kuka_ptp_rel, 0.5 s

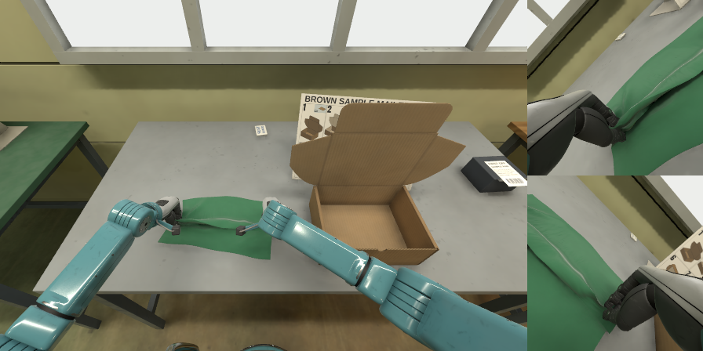R joints 33 6 -59 78 -4 -70 61, 482 -18 836, 0 0 -100, 100 -2 0, 0, tips 15 32 124, 21 46 124, 3 46 124. L joints 13 27 -20 92 16 -57 22, 484 271 836, 0 0 -100, -100 2 0, 0, tips 14 -38 125, 21 -50 126, 2 -49 126. Torso joints 411. Base. Head 0 48. Camera 115 0 1466, 67 0 -74, 0 -100 0

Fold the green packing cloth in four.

R: PTP_REL {A1 0.60, A2 0.80, A3 1.41, A4 5.28, A5 1.64, A6 -5.03, A7 -1.62}
R: SET_thumb({thumb_x -0.2, thumb_y 1.2, thumb_z 0.0})
L: PTP_REL {A1 0.20, A2 1.31, A3 0.89, A4 5.24, A5 0.99, A6 -4.97, A7 0.66}
L: GRIP(0.2)
